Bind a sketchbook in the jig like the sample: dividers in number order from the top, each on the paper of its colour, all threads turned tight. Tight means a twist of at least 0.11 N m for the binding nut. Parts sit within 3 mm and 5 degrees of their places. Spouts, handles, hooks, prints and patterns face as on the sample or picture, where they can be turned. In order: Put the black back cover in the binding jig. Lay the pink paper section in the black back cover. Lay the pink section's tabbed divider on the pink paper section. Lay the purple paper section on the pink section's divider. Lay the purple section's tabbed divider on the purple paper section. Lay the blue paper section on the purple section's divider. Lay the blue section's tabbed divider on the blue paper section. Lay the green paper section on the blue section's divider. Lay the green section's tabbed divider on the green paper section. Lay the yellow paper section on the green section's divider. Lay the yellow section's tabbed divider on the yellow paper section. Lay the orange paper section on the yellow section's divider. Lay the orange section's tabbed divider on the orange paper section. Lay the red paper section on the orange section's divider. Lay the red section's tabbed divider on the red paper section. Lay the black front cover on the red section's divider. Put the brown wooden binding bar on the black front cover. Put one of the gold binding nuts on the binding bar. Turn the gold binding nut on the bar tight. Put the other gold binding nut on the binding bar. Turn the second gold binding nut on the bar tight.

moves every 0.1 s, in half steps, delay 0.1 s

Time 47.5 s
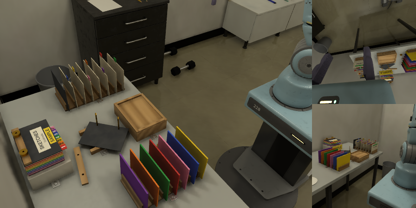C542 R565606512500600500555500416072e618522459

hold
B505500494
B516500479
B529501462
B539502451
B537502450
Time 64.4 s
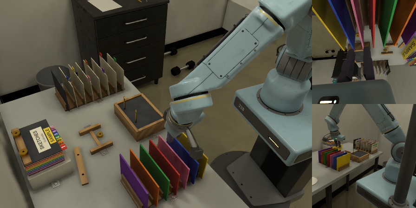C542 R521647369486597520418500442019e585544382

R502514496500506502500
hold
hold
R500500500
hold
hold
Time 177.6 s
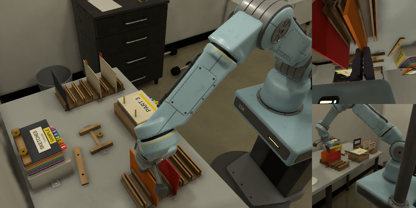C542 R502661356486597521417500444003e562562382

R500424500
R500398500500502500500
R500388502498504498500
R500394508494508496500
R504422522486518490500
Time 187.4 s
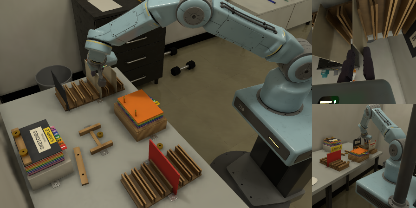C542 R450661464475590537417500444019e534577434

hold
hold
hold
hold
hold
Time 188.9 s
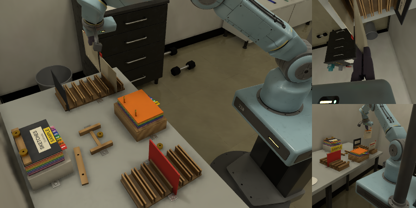C542 R453624463482593532412500452001e542564435

R542484482468544478500
R544490482466546476500
R544492482466546476500
R546494480464548476500
R544502478464548476500
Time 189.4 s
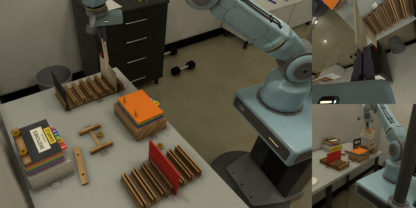C542 R466619457512599500401512494001e540567442

R540512478466548476500
R540522478466548476500
R538530480464548476500
R538534480464548476500
R536534478464548476500e512490532
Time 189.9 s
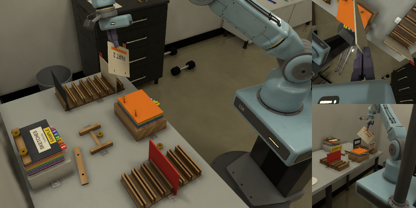C542 R476625451524588459412537529001e541566449

R536530480466546478500
R534530482466546478500
R532530480466548476500
R532530482466548476500
R530528482466546478500
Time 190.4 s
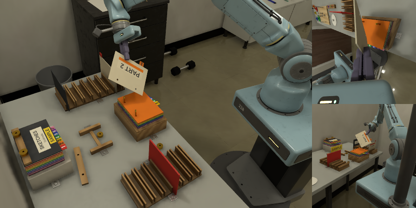C542 R486633446514564425441567546001e544563456

R530528482466546478500
R530530486466546478500
R530528486466546478500
R528530486466546478500
R528532486466548478500
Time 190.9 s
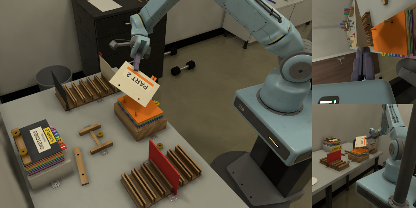C542 R493642441486535407478590538001e546563459

R528534488466546478500
R528534488466546478500
R524536490470542480500
R520536494476534484500
R514532496484522488500
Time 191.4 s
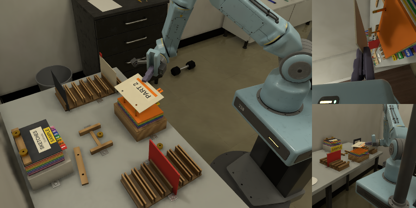C542 R500651439454514413506599512001e543568463

R506522496492510494500
R502514498496504498500
hold
hold
hold
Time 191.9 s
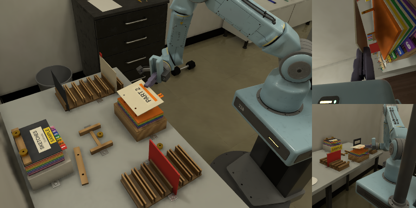C542 R501655438449511415510599507001e542571465

R500504500
R500506500502498502500
R500512500
R500518500
R500526500
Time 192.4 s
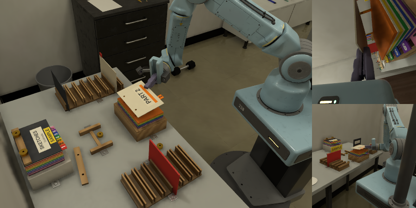C542 R501658438450512414509599508001e541573465

R500530500
R500526500
R500514500
R500506500
hold
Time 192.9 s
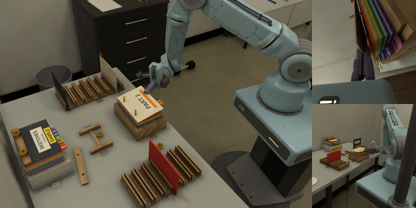C542 R501663439450512414509599508001e539578467

hold
hold
R500500500500500500513
hold
hold
hold
